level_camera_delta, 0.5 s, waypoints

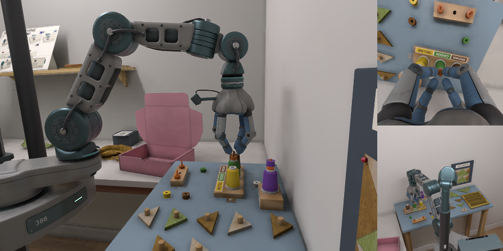R 114 195 656, 1 100 2, 71 -2 70, 21, tips 0 -20 157, 20 0 158, 0 20 158, -20 0 158. Base. Camera 301, -1 20 98, 100 5 0

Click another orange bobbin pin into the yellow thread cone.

R411496501499498500502t500498499i501500500m500501500r499500500 B500500500
